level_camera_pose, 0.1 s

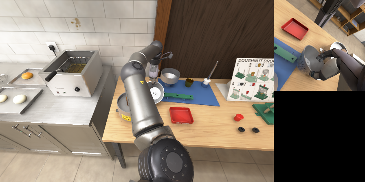R 122 468 573, 21 91 35, -30 40 -87, 40, tips 12 13 104, 20 66 106, 6 66 105, -8 34 55. Base. Head -61 45. Camera 647, 0 71 71, 100 0 0
R530617393521591535470540413040t500500500i500500500m500500500r500500500 B500500500 E500500

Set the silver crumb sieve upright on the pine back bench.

R531619394524588541457547423040i501500500
